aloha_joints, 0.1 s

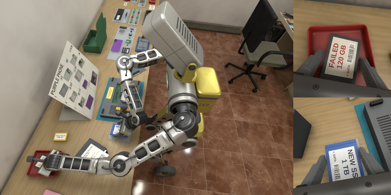R joints 86 -18 -110 95 -125 92 126, 353 127 56, 58 -8 -81, -13 -99 1, 69. L joints 64 30 -60 39 -108 47 -15, 696 316 18, 56 -16 -81, -28 -96 0, 79. Torso joints 392. Base. Camera 236 531 951, -4 -58 -82, -100 -2 6
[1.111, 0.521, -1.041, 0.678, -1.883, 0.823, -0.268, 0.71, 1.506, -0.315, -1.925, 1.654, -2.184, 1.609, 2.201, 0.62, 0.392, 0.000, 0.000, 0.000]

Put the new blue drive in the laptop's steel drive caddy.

[1.112, 0.535, -1.045, 0.708, -1.891, 0.832, -0.246, 0.71, 1.542, -0.273, -1.918, 1.705, -2.178, 1.588, 2.176, 0.55, 0.395, 0.000, 0.000, 0.000]
